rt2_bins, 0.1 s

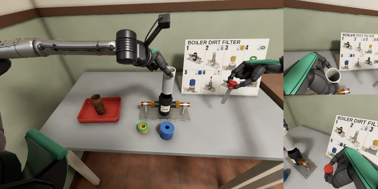R 626 -98 193, -39 46 -80, 77 64 0, 10, tips 15 29 124, 15 64 125, 7 45 62, -10 43 56, -22 42 51. L 519 144 254, 35 -57 -74, -85 -53 0, 26, tips 15 -18 125, 15 -73 125, 6 -45 63, -10 -42 56, -22 -42 51. Base. Head 27 38. Camera 114 39 503, 65 36 -67, 46 -89 -4

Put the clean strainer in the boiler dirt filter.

0 128 128 128 128 128 128 255 128 128 128 128 128 128 128 128 128 128 128 128 128 128 128 128 128 126 128 128 128 227 128 128 128 128 128 128 128 128 128 128 128 128 128 128 128 128 128 128 128 128
